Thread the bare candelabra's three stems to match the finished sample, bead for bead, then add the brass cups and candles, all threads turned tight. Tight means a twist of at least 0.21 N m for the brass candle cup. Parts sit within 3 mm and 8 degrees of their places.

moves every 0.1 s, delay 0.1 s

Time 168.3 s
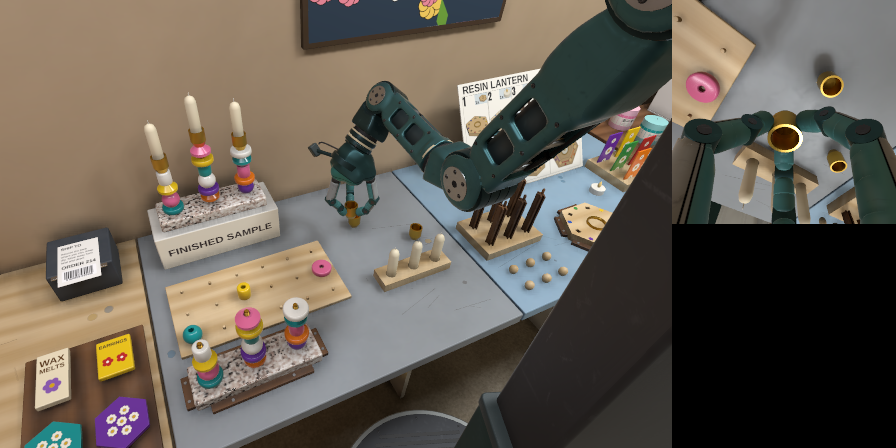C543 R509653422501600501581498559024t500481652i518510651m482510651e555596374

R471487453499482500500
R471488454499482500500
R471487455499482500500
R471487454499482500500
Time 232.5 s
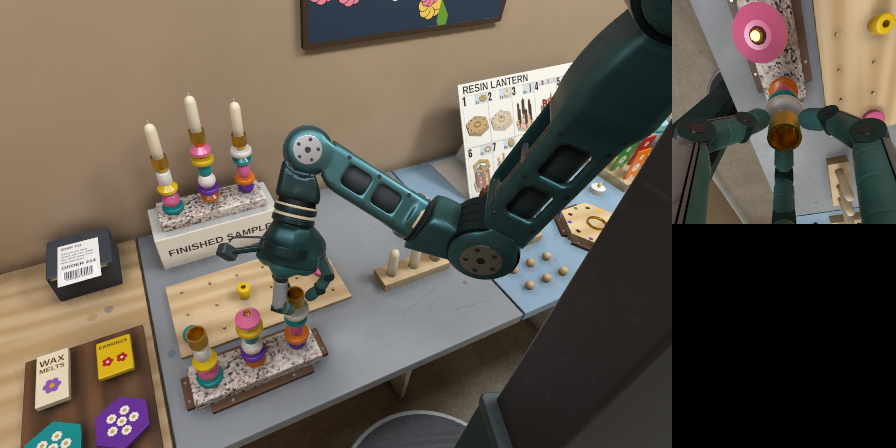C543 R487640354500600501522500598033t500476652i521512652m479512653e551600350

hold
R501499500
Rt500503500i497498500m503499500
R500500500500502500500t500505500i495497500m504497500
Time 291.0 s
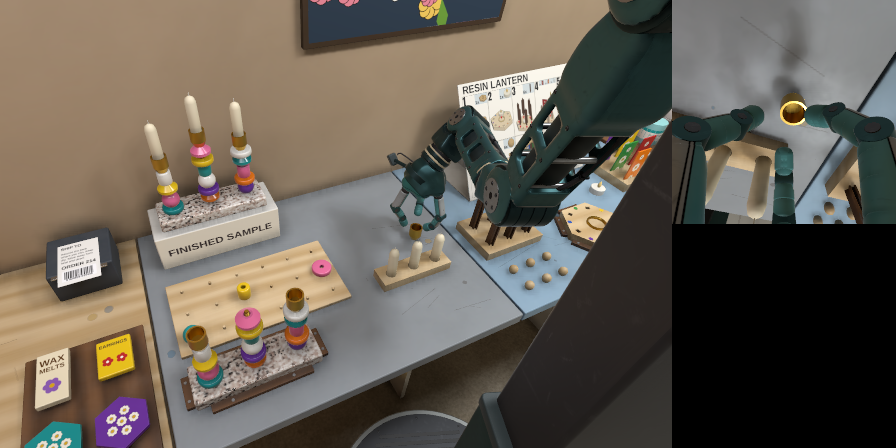C543 R553668433500600500596500526042t500471653i526515653m475515652e571598373

hold
hold
hold
hold
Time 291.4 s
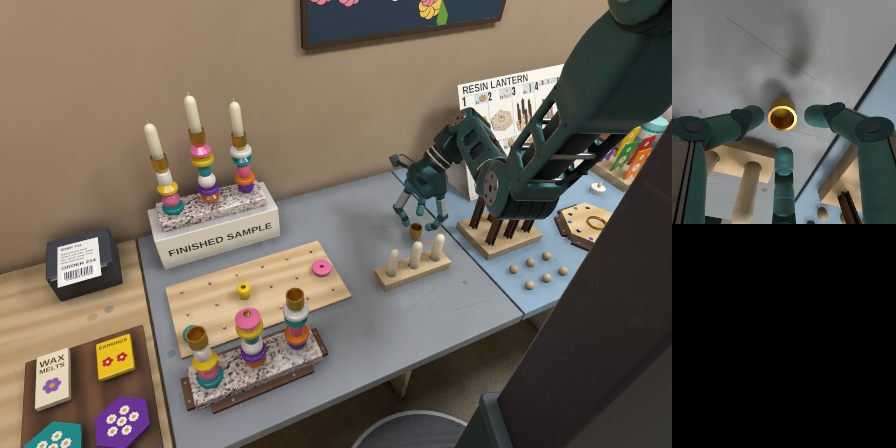C543 R553668433501600500597499526042t500471653i526515653m475515652e572598373

hold
R499506500
R498513500
R498516500
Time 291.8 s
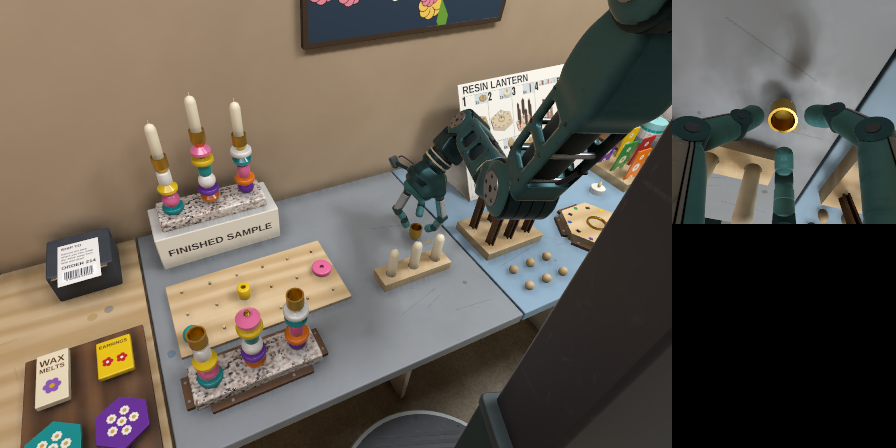C543 R553672433501600500597499526042t500471653i526515653m475515652e571598374

R499514500
R500510500
R500507500
hold
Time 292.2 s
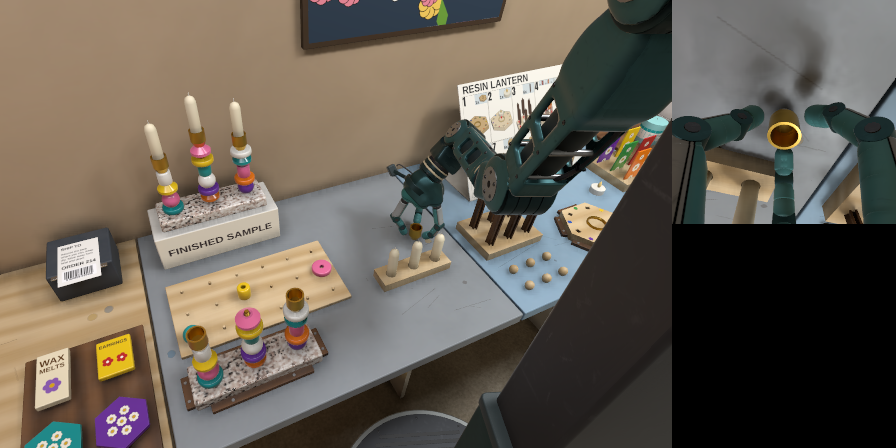C543 R553675433501600500596499526042t500471653i526515653m475515652e571597375

R500501500
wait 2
Rt500506500i495497500m504498500
hold
Rt500506500i495497500
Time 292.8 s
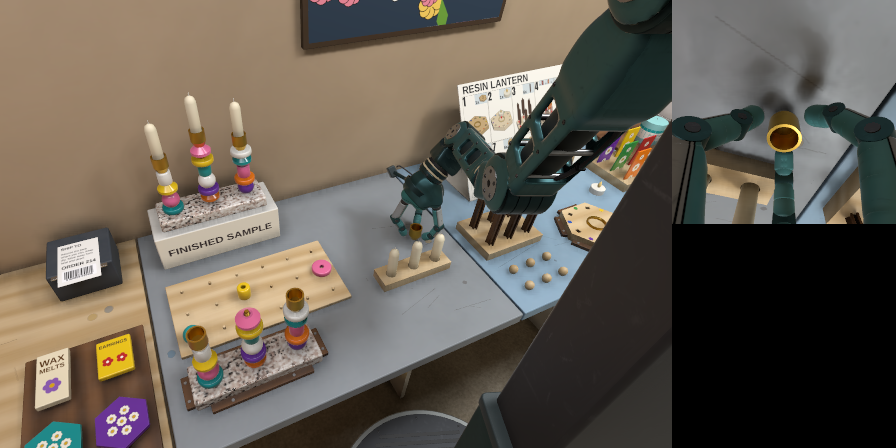C543 R553676433501600500597499526038t500474653i524514653m476514652e571597375

Rt500505500i495497500m504498501
Rm504498501
Rt500501500i499499500m502499500
Rt500501499i498499499m503498499
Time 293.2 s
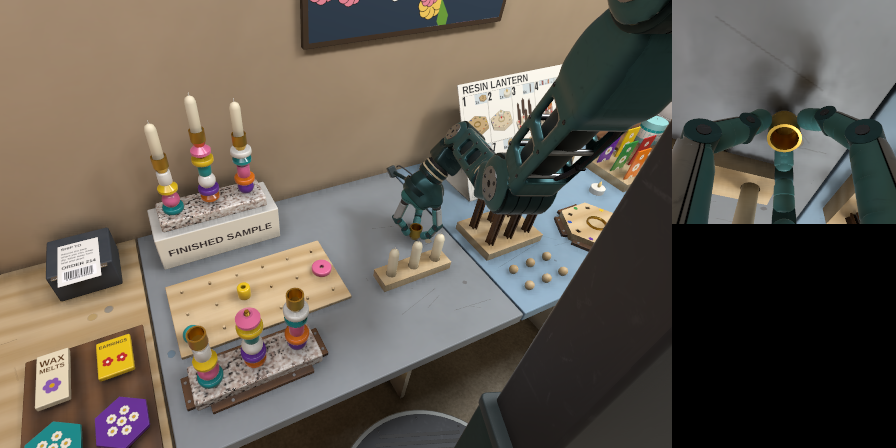C543 R553676433501600500597499526028t500479653i519511653m480512653e571597375

Rm504498499
R500495500t500502499
R500484500i498499500m504498499
R494476493500498500500m504497498
R484472482500495500500i497498499
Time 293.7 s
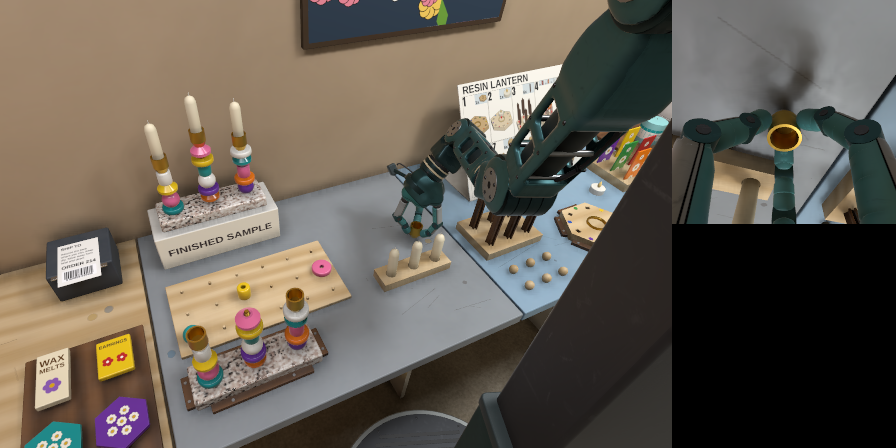C543 R553672433501600500596499526027t500479653i519511653m480511653e571598373

R475472472500491500500t500502499m505497498
R470473466500489500500t500503499
R467476462500489500500i496498498m505497498
R465478461500488500500
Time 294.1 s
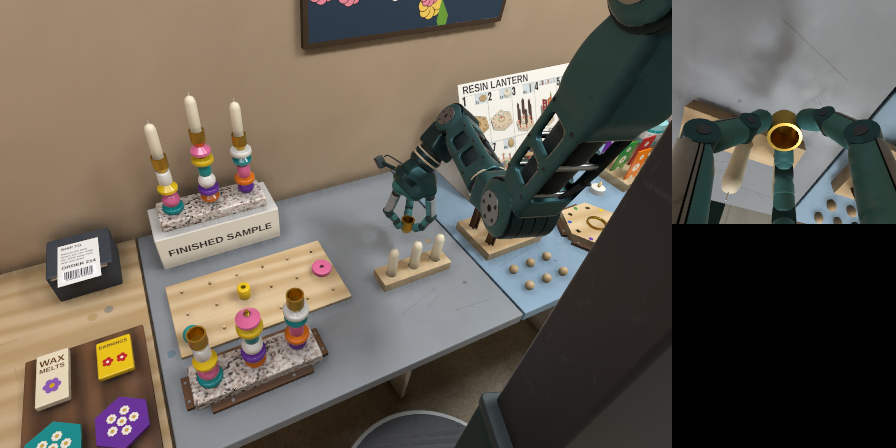C543 R540659419501600501591499540027t500479653i519511653m481511653e569601361

R465479461499488500500
R465479461499488500500m506497498
R465480460499488500500t500503499i496497498
R465481460499488501500
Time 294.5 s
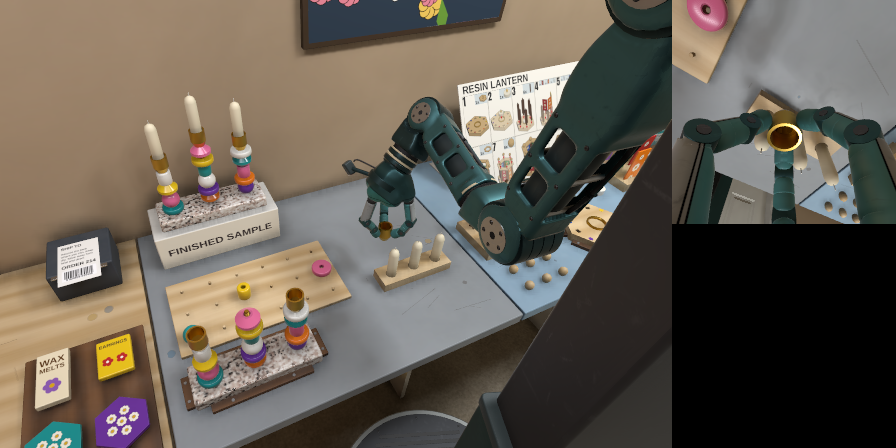C543 R526651405501600501584498554026t500479653i519511653m481511653e567602354

R465480460499488501500m506496497
R464480460499488501500t500504499i495497498
R464480460499487500500m507496497
R464480461499487500500
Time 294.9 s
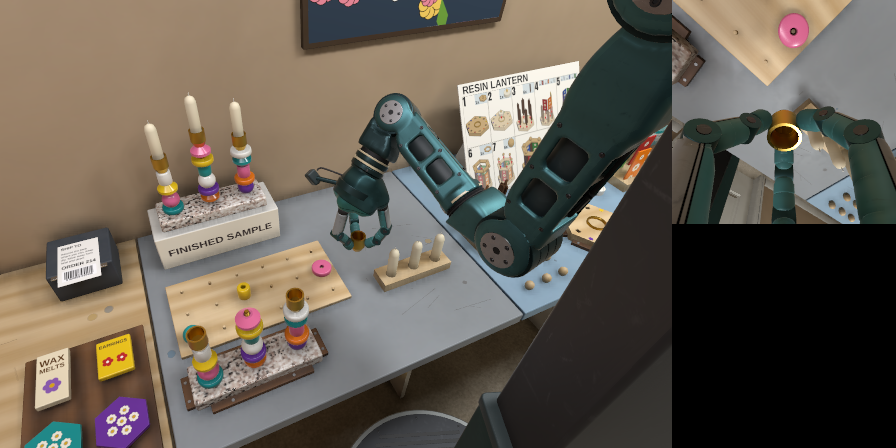C543 R509642387501600501571498570026t500479653i519511653m481511653e564602352

R464480461499488501500m507496497
R464481461499488501500i494497498
R464481461500488501500
R464480460500488501500m508496497
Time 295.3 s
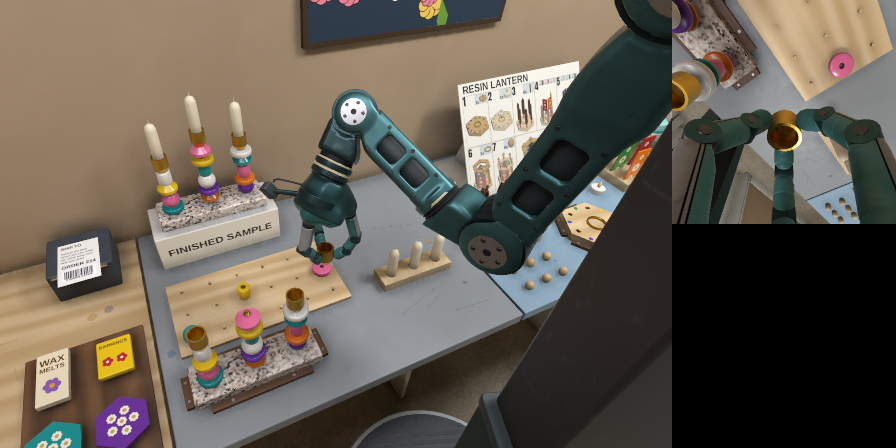C543 R493634371501600501558498582026t500479653i519511653m481511653e555601353

R464480460499488500500
R464481460499488500500t500505499i494496498
R466483462499488500500t500505498
R469485466499489501500m508495496
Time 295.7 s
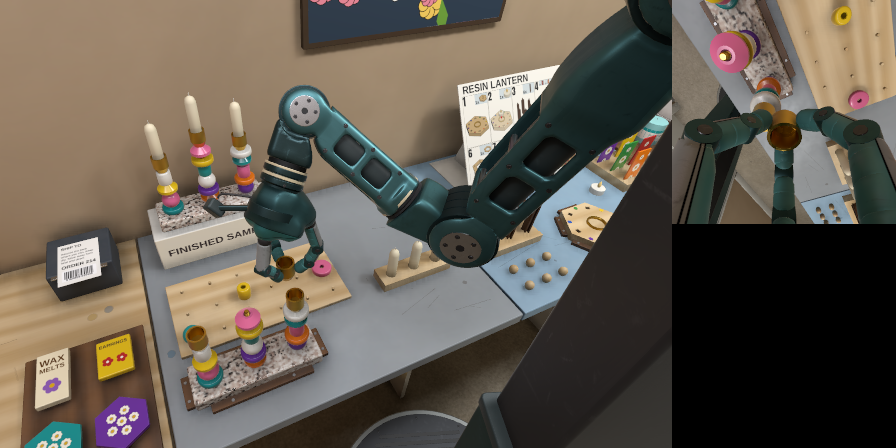C543 R478626354501600501542498591026t500479653i519511653m481511653e542597352

R476488473499492501500i493496497
R483491482499495501500
R491494490500497500500m509495496
R496497496500498500500
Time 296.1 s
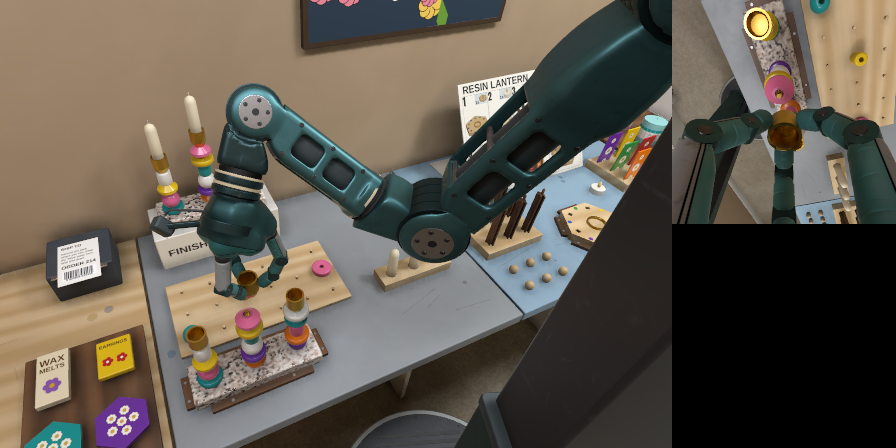C543 R470622346501600501534499594026t500479653i519511653m482511653e533594351

Ri492496497
hold
Ri492495496
R501502500500498500500t500505497
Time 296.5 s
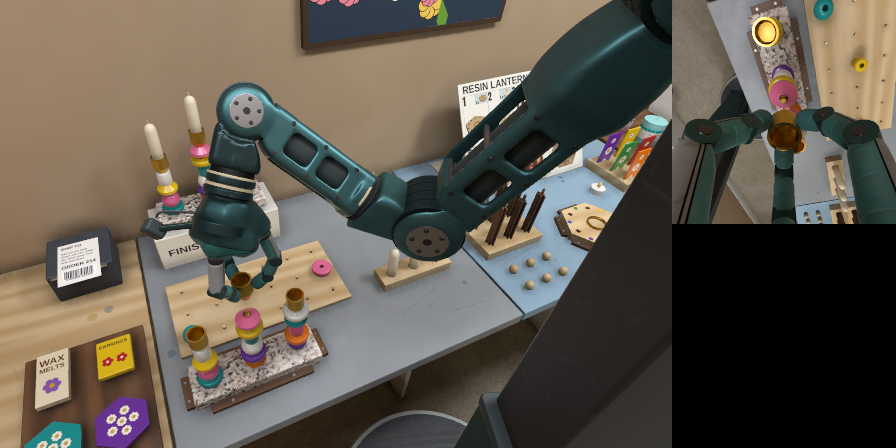C543 R470622346501600501533499594026t500479653i518511653m482511653e533594351

R501506500500495500500
R500510500500491500500
R500515500500487500500t500506498m510494496
R500516500499486500500
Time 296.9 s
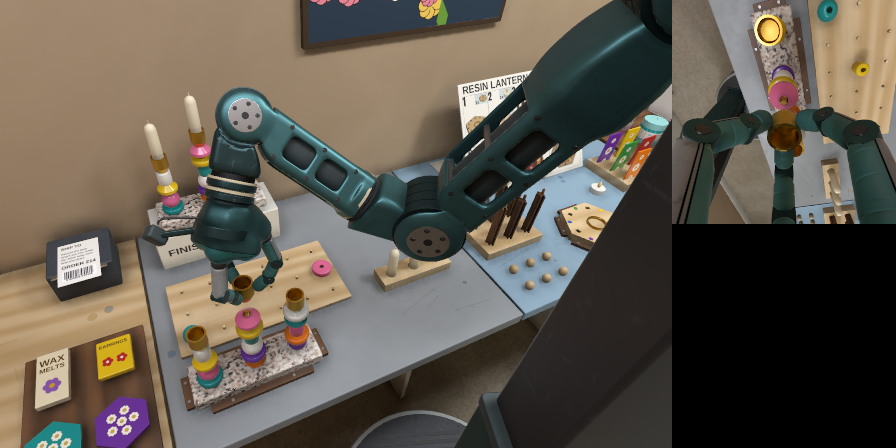C543 R470626346501600501522499598025t500479652i518510653m482511653e533593351

R500515500499488500500
R500511500500492501500i492495496m510494495
R500509500500495500500
R500507500500497500500
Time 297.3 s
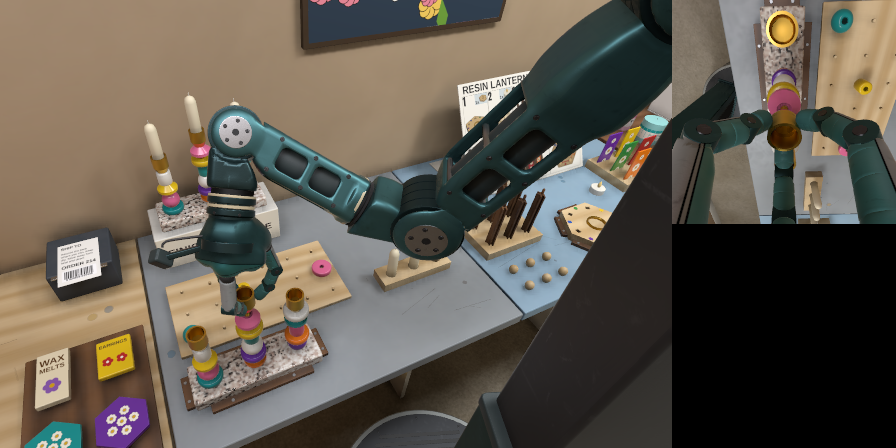C543 R470631346500600501509499600025t500479652i518511653m482511653e533593351

R500505500
R500504500500499500500
R501504500i491495496
Rm510494495
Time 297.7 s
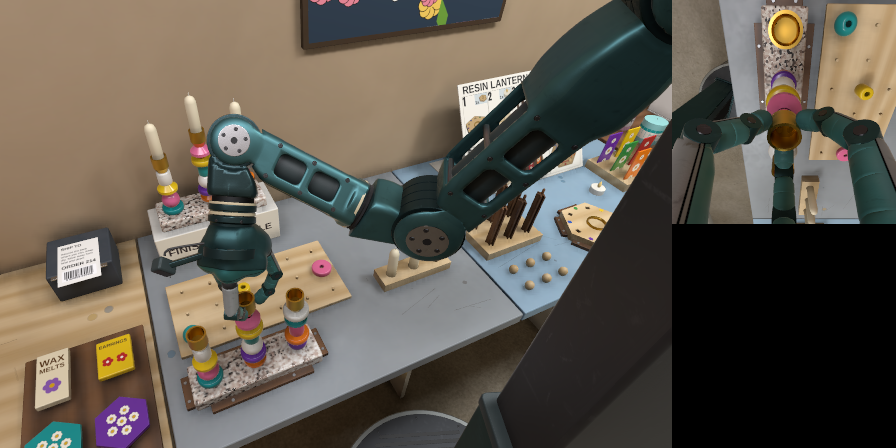C543 R470633346500600501506499600025t500479652i518510653m482510653e533593351

Rt500507498i491495496
hold
hold
R501502500500508500500t500506497i492495496m508495496
R501502500500518500500t500509496i488493494m512493494
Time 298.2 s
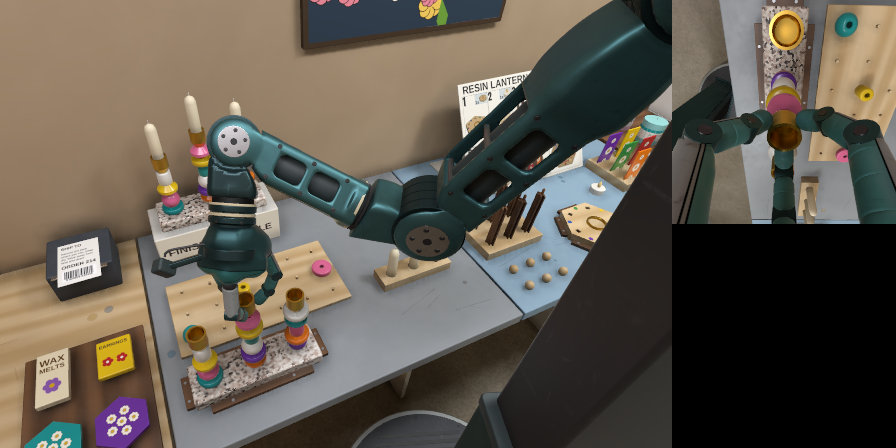C543 R469633346500600501510499599025t500480653i518511652m482510652e534594351

R501502501500534500500t500512494i484491491m517490491
R501502501501548499500i484491492
R501501500500555499500m516491492
R501501500500556500500
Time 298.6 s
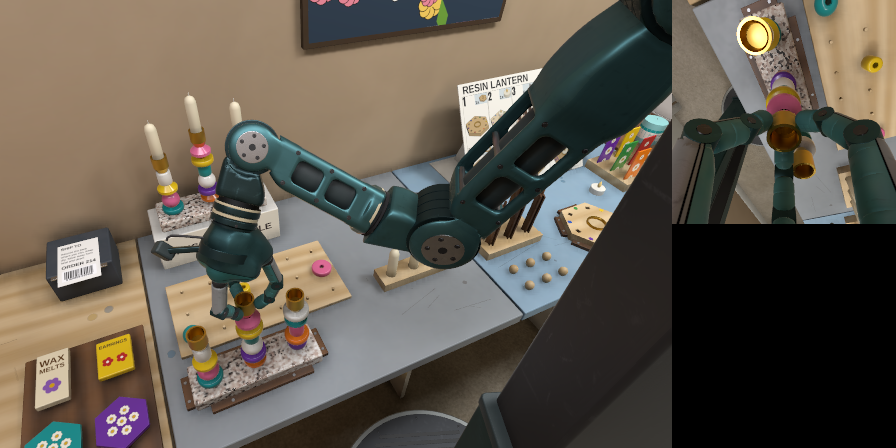C543 R469633346501600501557499582024t500480652i518510652m482510652e542598348

R501501500500557501500
R501501500500553501500
R501501499500534501500
R501501499501514500500
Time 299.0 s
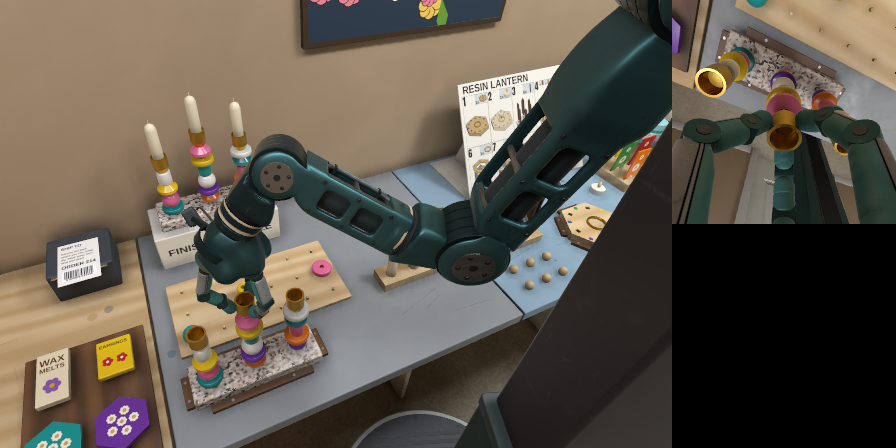C543 R469633346501600500598499517024t500480652i518510652m482510652e548600345

hold
R501501500500500500500
hold
hold
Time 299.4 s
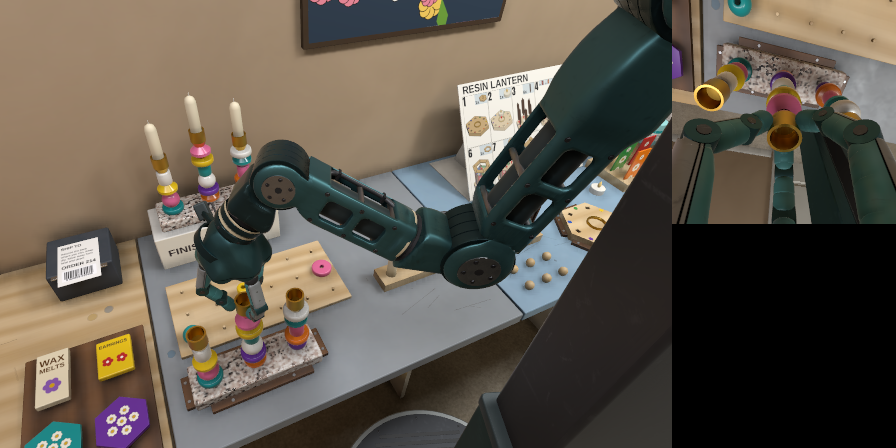C543 R469633346501600500599499515024t500480652i518510652m482510652e548600345

R501501500500499500500t500509496i488494494m512493494
R501501500500497500500t500503499i496498498m504498498
R501501500500493500500t500499500i501500500m499500500
R501501499500487499500t500499500m499501500
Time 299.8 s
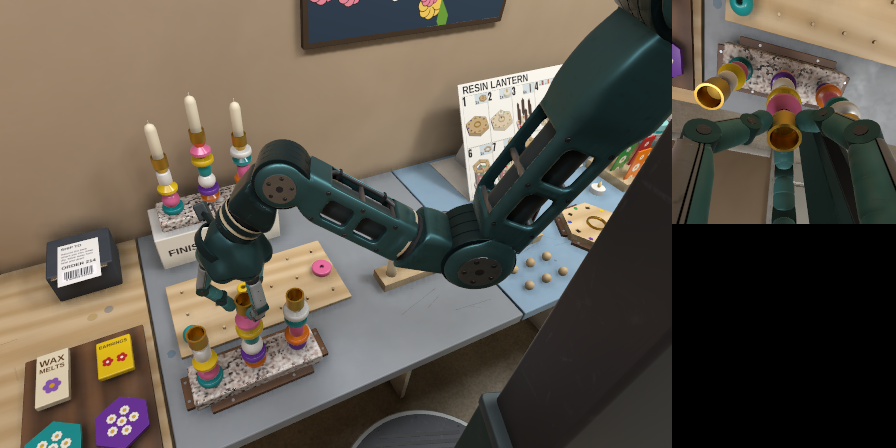C543 R469633346500600500598500520026t500479652i519511652m481511652e548600345

R501501500500470499500t500498500i501501500m498501500
R500500500500452500500t500498500i502501500m498501500
R499499500500443500500t500498499i503502500m497502500
R499499500499441500500
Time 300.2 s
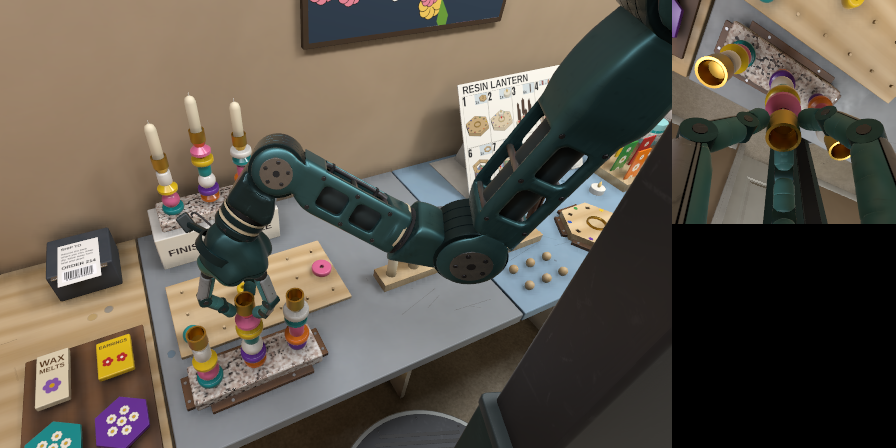C543 R470634345501600501577498564031t500476652i521512652m480512652e543598348

R499499500499441500500
R499499501499445500500t500499500
R499498500499465500500t500499501
R499499500500487500500
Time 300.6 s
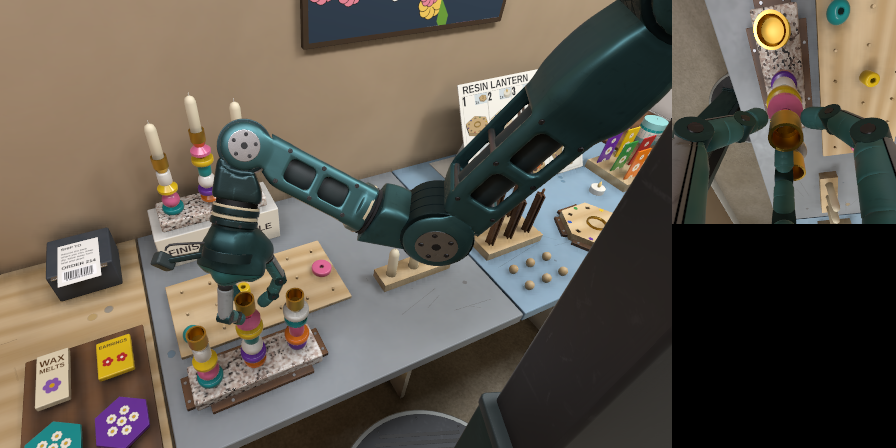C543 R470634346500600501507499600035t500475652i523513652m478513652e533593351

hold
hold
R500500500500502500500t500503500i498499500m502499500
R500500500500504500500t500505500i496498500m504498500
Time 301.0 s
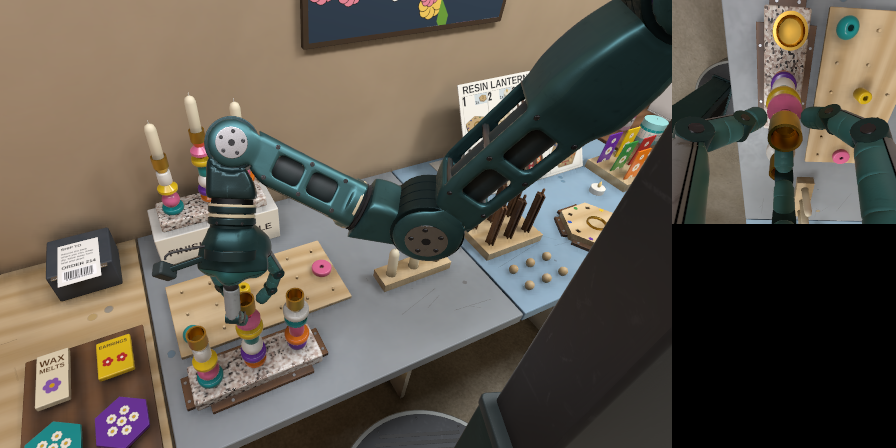C543 R470633345500600501503499600035t500474653i523513652m478513652e533593351

R500500500500507500500t500505500
R500500500500513500500t500505500i496498500m504498500
R500500500500531500500t500505500i496497500m501500500
R500500501500548500500t500503499i497498499m504498499
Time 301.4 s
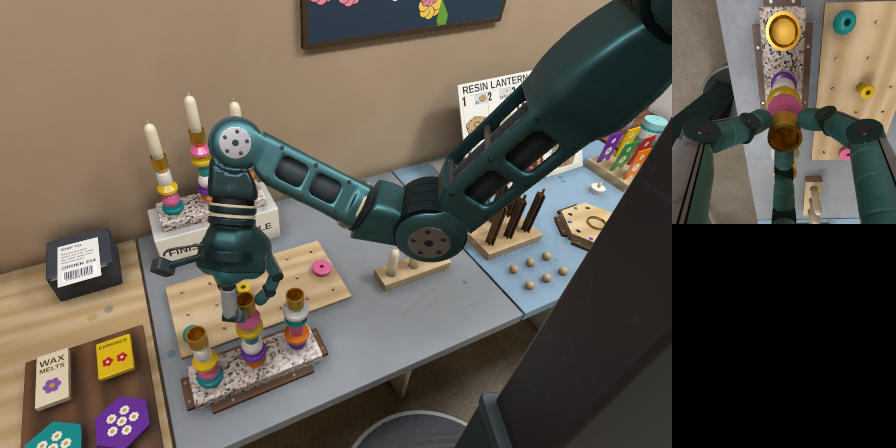C543 R469633345500600501527499596027t500479653i519511653m480511653e536595350

R501500500500557500500t500506497i492495496m509495496
R501500500500559500500t500510495i487493493m515492493
R501500500500559500500t500512494i485491492m515491492
R501500500501555501500
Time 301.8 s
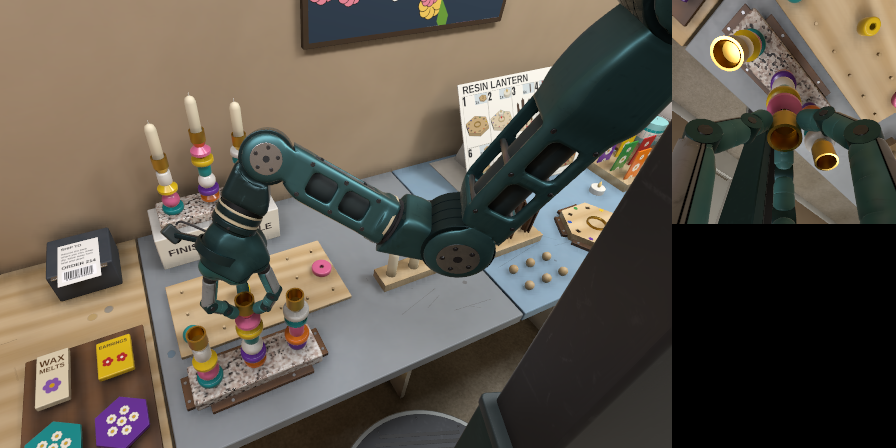C543 R469634346502600500590498544025t500480652i518511652m482510652e546599346

R500499500501535501500
hold
hold
Rt500508496i490494495m509495495
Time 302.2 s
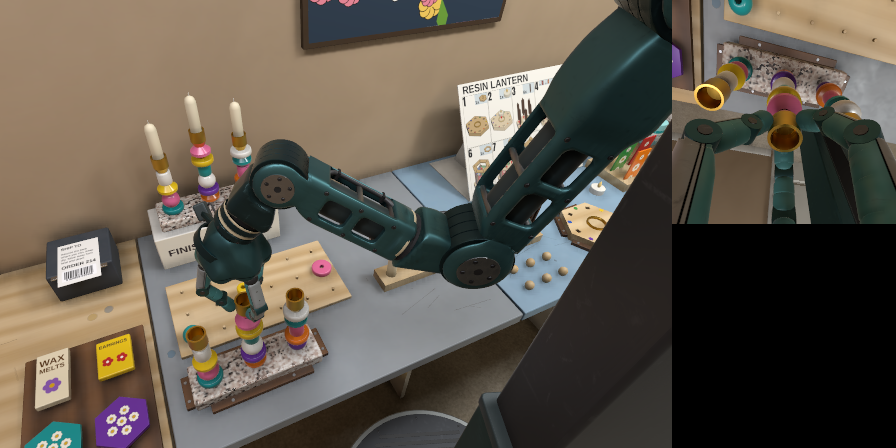C543 R469634346501600500599499515024t500480652i518511652m482510652e548600345

hold
Rt500508497
R501499499500501500500
R501498499
hold
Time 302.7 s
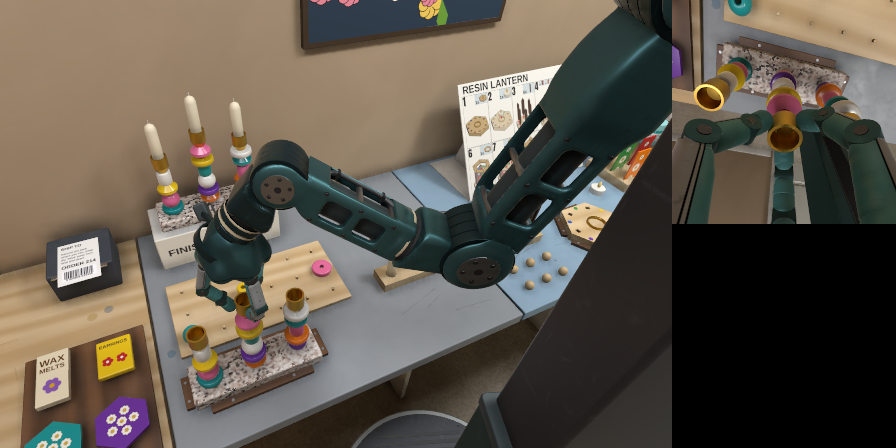C543 R469634346501600500599499514025t500480652i518511652m482510652e548600344

Rt500509496i489493494m511493495
Rt500508496i490494495m509494496
hold
R501498499500499500500t500504498i495497498m505497498
R500498499500498500500t500500501i499500500m500500499
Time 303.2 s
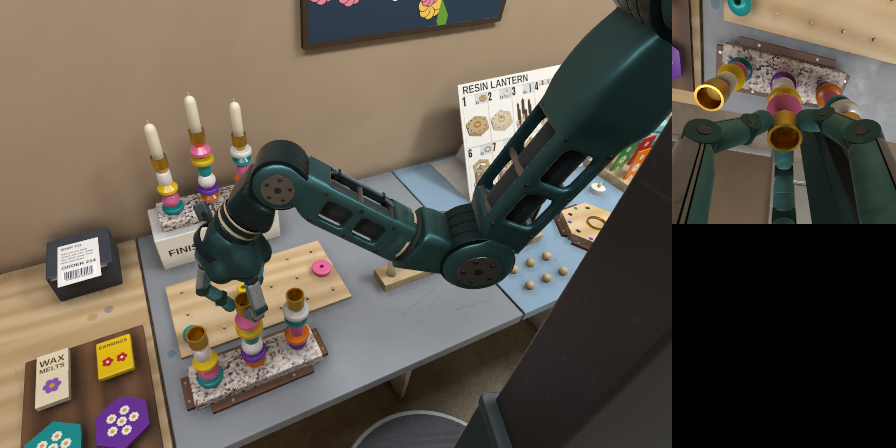C543 R469633345501600500599499515025t500479652i519511652m482510652e548600344

R500498500500495500500t500499500i501500500m499500500
R501499500500491501500t500499500i501501500m498501500
R501500500500479500500t500498499i501501499m498501500
R501500500500460499500t500498500m498501500
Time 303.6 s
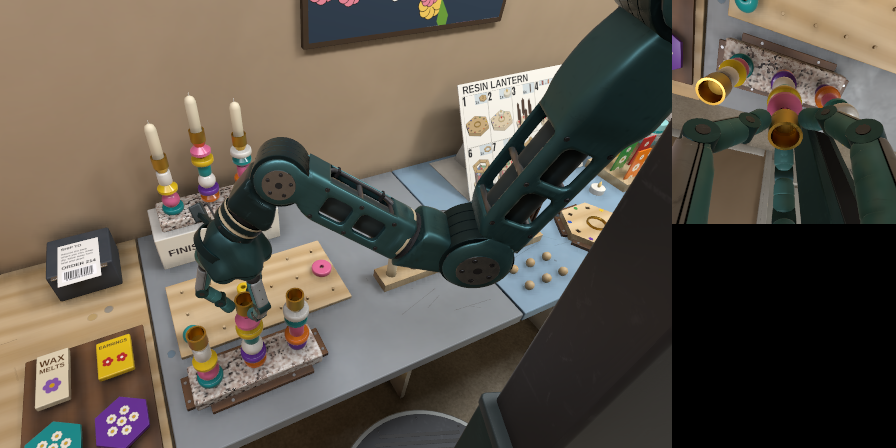C543 R470633345501600501593499538030t500477652i521512653m480512652e547600345

R500500500500446500500t500498500i501501500m499500500
R499500501499442500500t500499500i501500500
R499499501499441500500
R499499501500441500500
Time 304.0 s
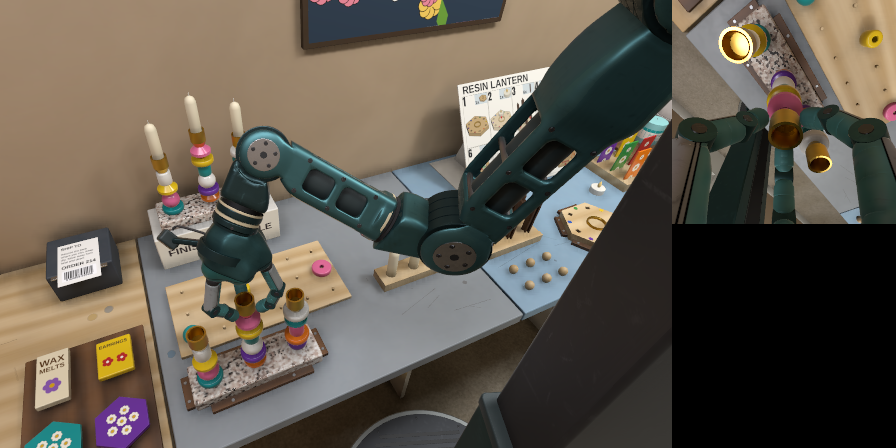C543 R470633345500600501543499590032t500476653i522513653m479512652e539596349

R499499500500454500500
R500499499499477499500t500499500m499500500
hold
R500500500500500500500
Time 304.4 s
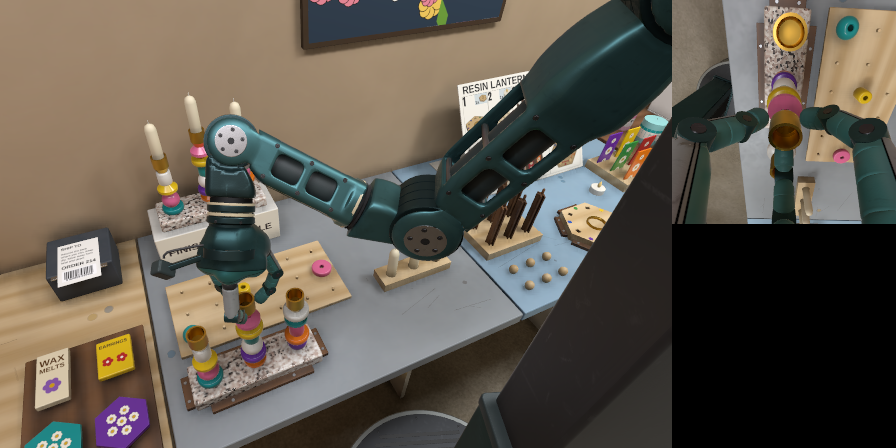C543 R469633345500600500503500600033t500475653i522513652m479512652e532593351

R500500501
hold
Rt500505500i496497500m504498500
R500500500500502500500
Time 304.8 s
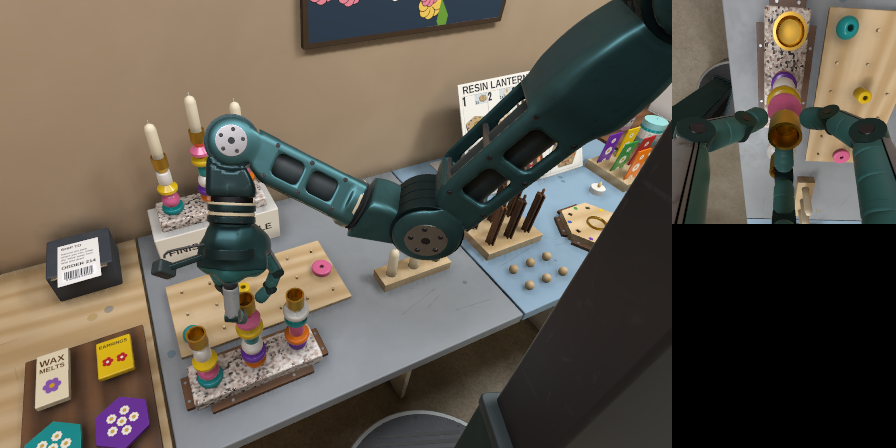C543 R469633345500600501503499600030t500477653i520512653m480512652e532593351

R500500500500505500500t500505500
R500500500500509500500t500505500i499500500m499500500
R500500500500521500500t500503499i495497498m505497498
R500501500500540500500t500507496i489494495m511494495
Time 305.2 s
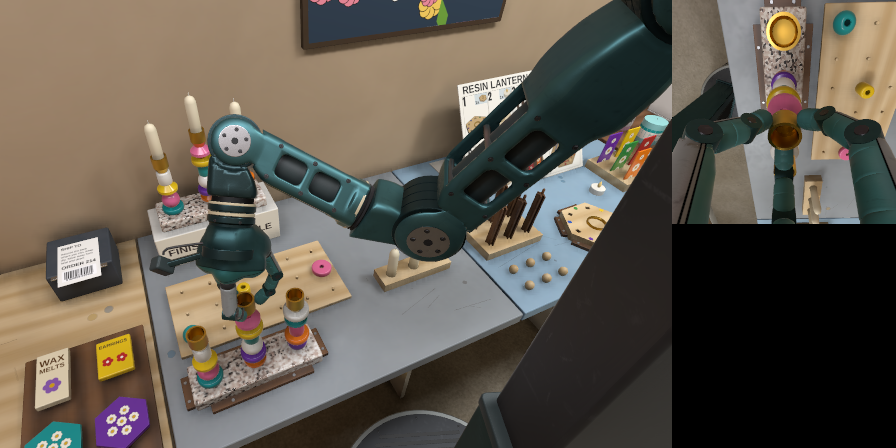C543 R469633345500600501526499596027t500480653i519511653m480511653e535594350

R501501501500554500500t500508496i488493494m513493494
R501500500500558500500t500508496
R501500500501559500500t500510496i487493494m513493494
R501500500501559500500t500511495i486492493m514492493
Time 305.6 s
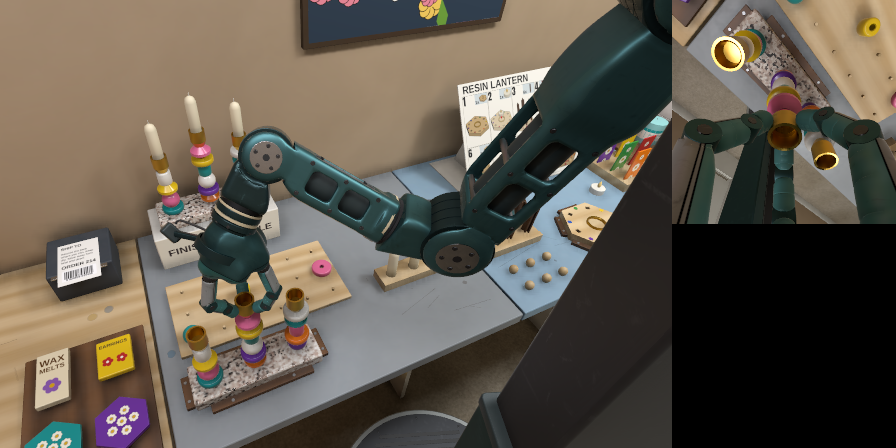C543 R469633346502600500584498554025t500480652i518510652m482511652e544599347

R501499500500546501500i485492492m515492493
R501499499500523501500
hold
R500499499501501500500
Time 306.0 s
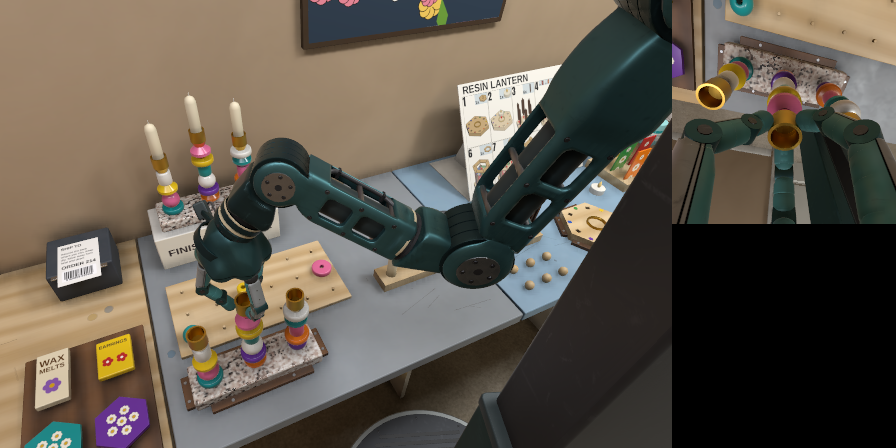C543 R469633346501600500599499515024t500480652i518510652m482510652e548600345

hold
R500499499500500500500t500507497i490494495m510494495
R501499500500499500500t500504499i495497498m505497498
R501499500500498500500t500501500i499500500m501500500
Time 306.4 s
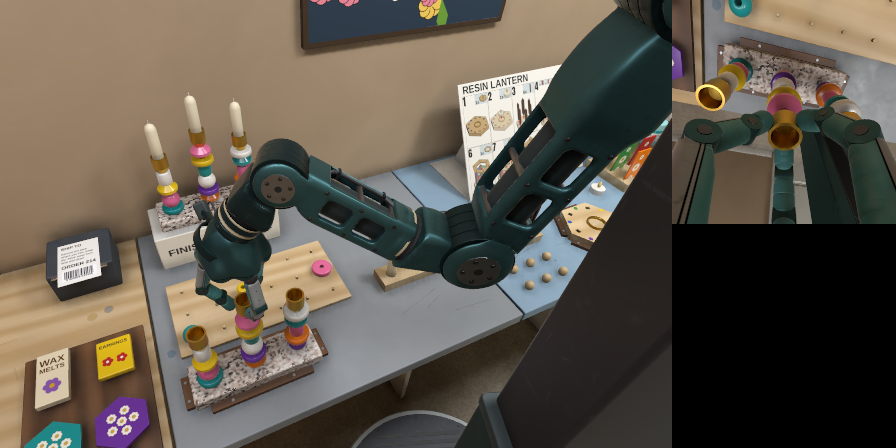C543 R469633346501600500599499515025t500480652i518511652m482511652e548600345

R501500500500495500500t500499500i501500500m499500500
R500500500500491500500t500499500i501501500m499501500
R501500500500478500500t500498499i501501499m498501499
R501500500500460499500
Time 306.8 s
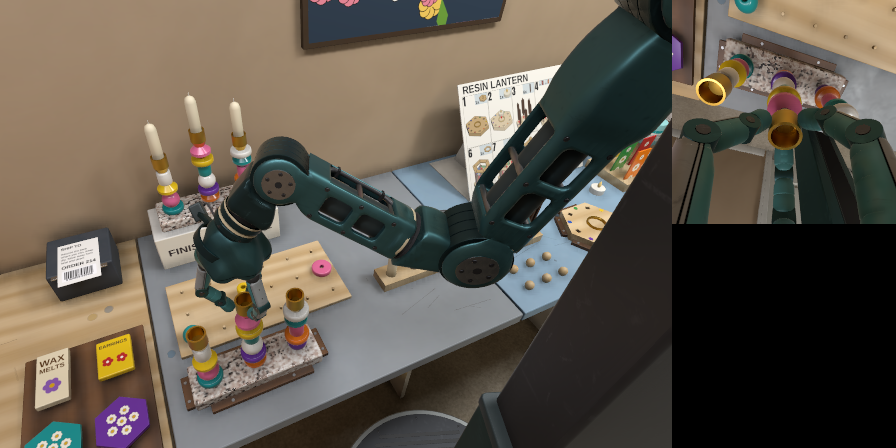C543 R470633345501600501592499538030t500477652i520512652m480512652e547599345

R500501500500447499500t500499499
R499501501500442500500
R499500501499441500500
R499500500499441500500
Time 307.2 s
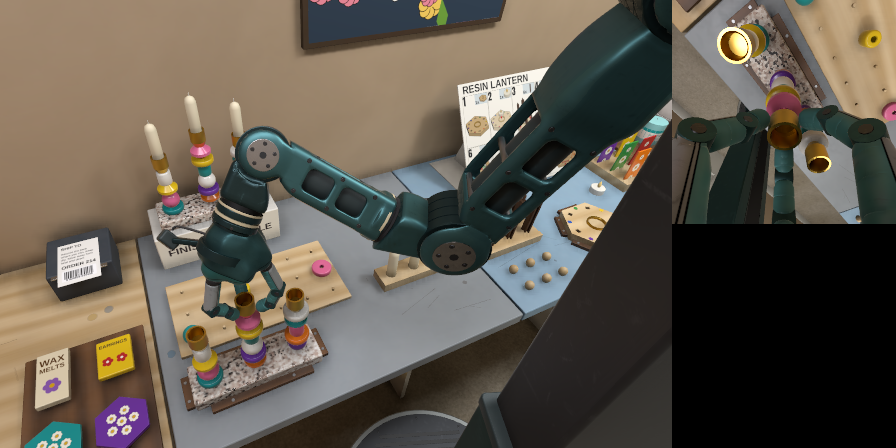C543 R470633346500600501533499594031t500477652i521512652m479512652e539596349

R499499500499454500500t500499501m500500501
R500499500499477500500i501500501
hold
hold
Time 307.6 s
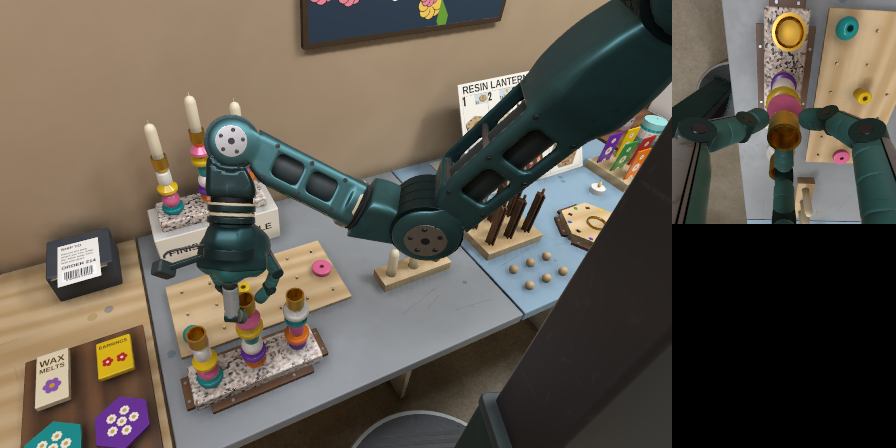C543 R469633345500600500503500600032t500476653i521512653m479512653e533593351

R500500500
Rt500505500i495497500m505497500
R499500500501502500500
R500500500501505500500t500506500i495497500m505497500
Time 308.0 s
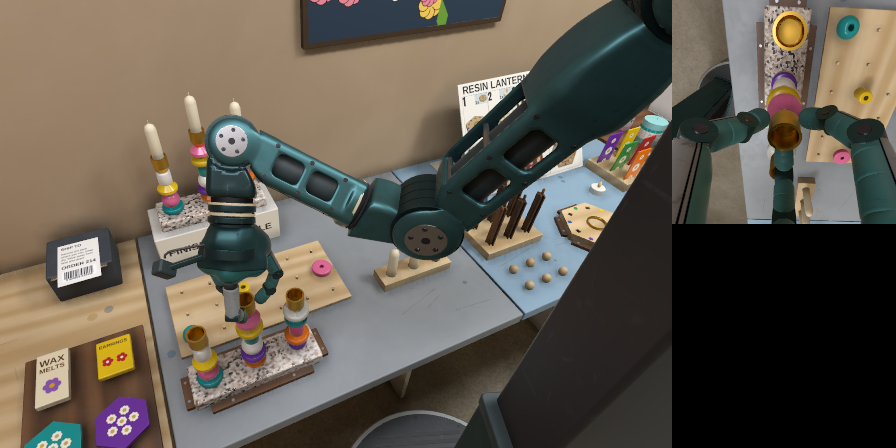C543 R469633346500600501504499600027t500478653i519511653m481511653e533593351

R500500500500509500500t500503499i497498498m504498498
R500500500500521500500t500507497i491495495m510494495
R500501500500540500500t500509495i488493493m512493493
R500500500500554500500
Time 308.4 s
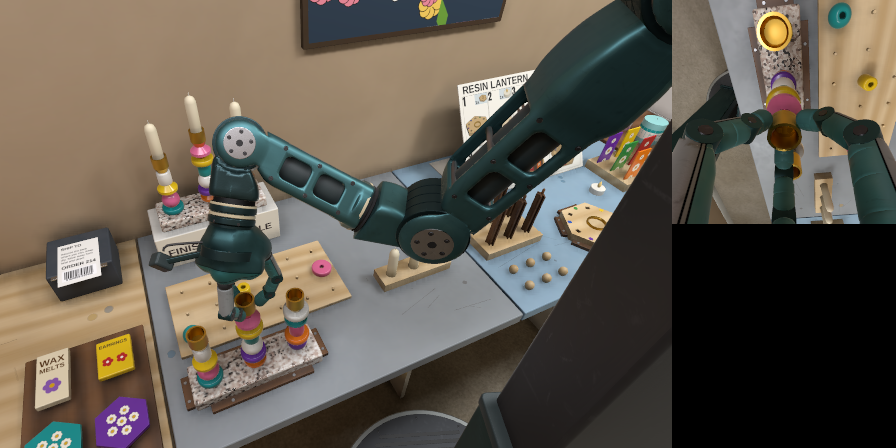C543 R469633346501600501536499593025t500480653i518510652m481511653e537596350

R500500500500558500500m512493494
R501500500500559501500t500510496i487493494m513492493
R501500500500559501500t500511495i486492493m515491492
R500499499500546501500i485492493
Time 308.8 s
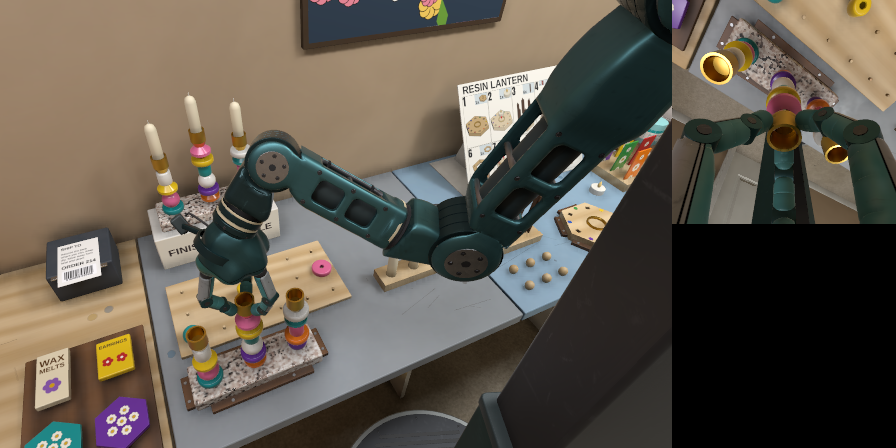C543 R469633346501600500594499534025t500480652i518510652m482510652e547599346

R500499499500523500500t500512495
hold
R500499499501500500500
Rt500508497i489494495m511494495
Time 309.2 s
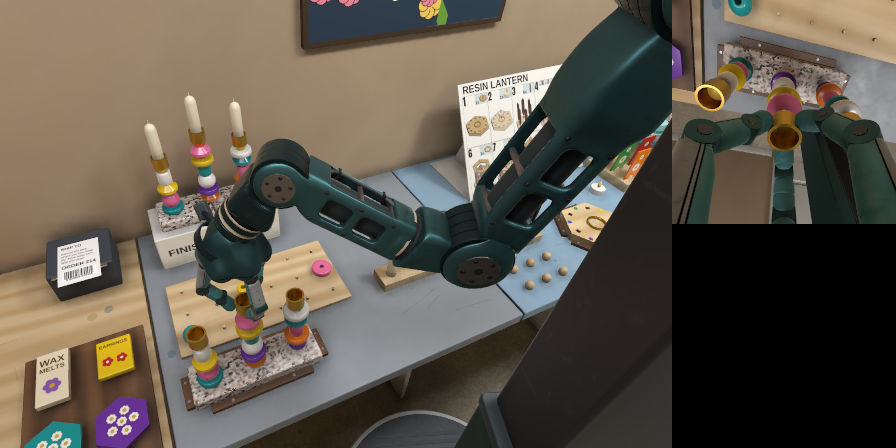C543 R469633346501600500599499514024t500480652i518510652m482511652e548600345

R500499499500500500500
Ri489494495
R500499500500499500500t500504499i494497498m506497498
R500500500500498500500t500501500i499500500m501500500
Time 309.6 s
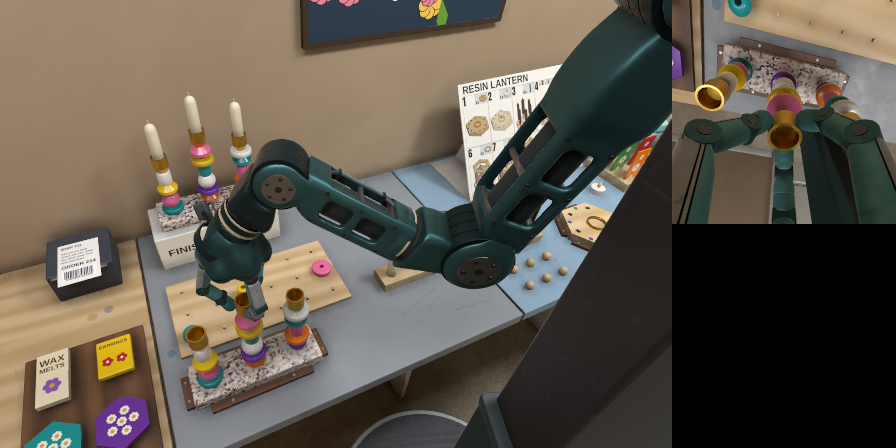C543 R469633346501600500599499515026t500479653i518511653m481511653e548600345

R500500500500495500500t500499500i501500500m499500500
R500500500500491500500t500499499i501501499m499501499
R500500500500479500500t500498499i502501499m498501499
R500500500500460499500t500498500
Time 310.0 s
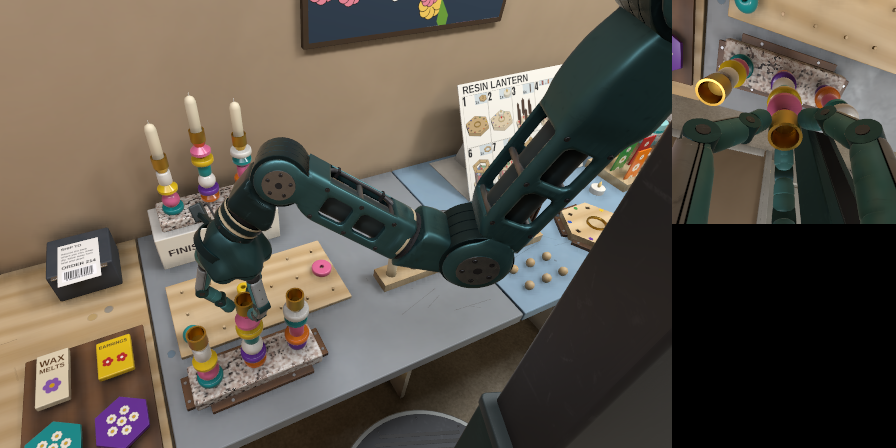C543 R469633346501600500595499531029t500478652i520512652m480512652e547600345

R500500500500446499500t500498500
R500500501500442500500
R500500501499441500500
R499500500499441500500
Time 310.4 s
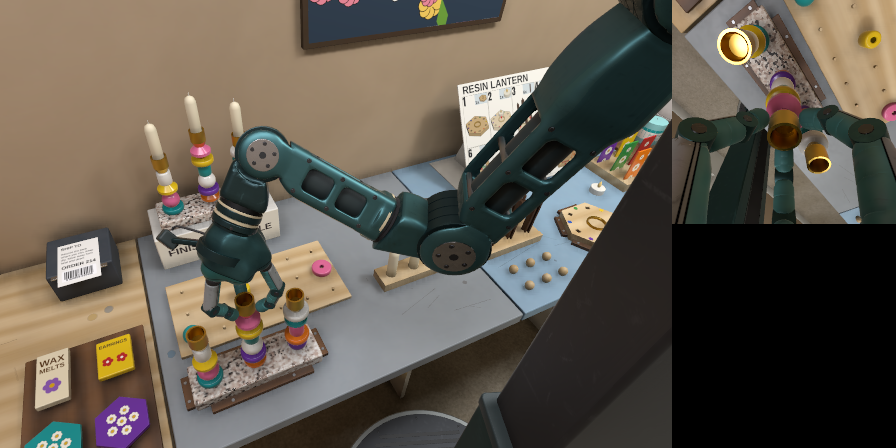C543 R470633346500600502544498590032t500476652i521512652m479512652e539596349

R499499500499454500500
R500499500499477500500t500499500
hold
hold
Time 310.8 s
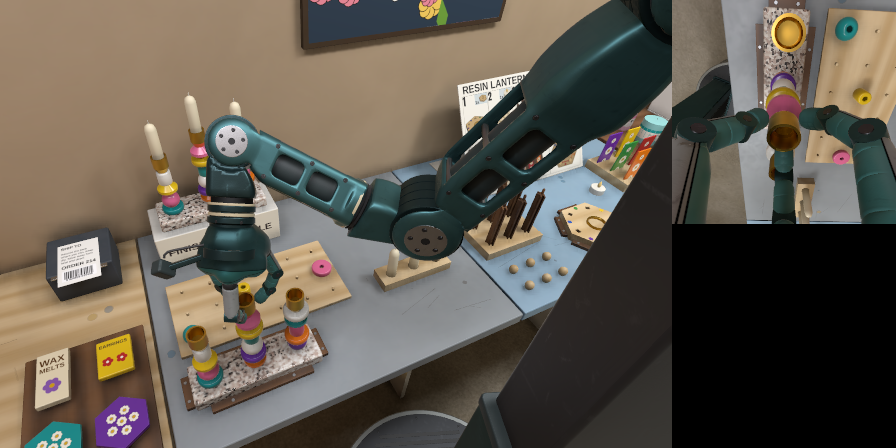C543 R469633345499600500503500600033t500475652i521512652m479512652e533593351

R500500500
Rt500505500i496498500m503498500
R500500500501502499500
R500500500501505499500m503498500
